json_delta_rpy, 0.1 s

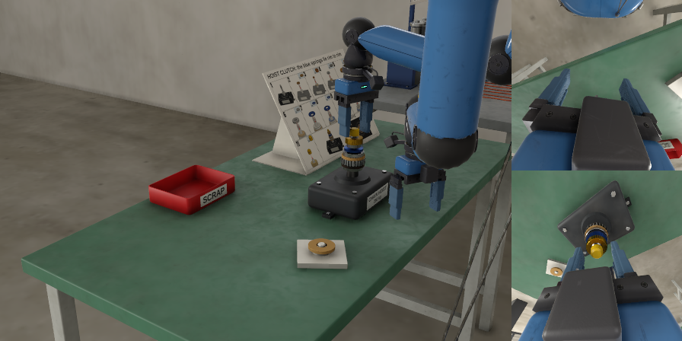R 556 -2 187, 0 0 -100, 1 -100 0, 52. L 355 -16 56, 0 0 -100, 15 99 0, 94. Base. Camera -533 915 650, 80 -47 -37, -51 -86 -1

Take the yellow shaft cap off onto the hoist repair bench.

{"right": {"grip": 0.49}}
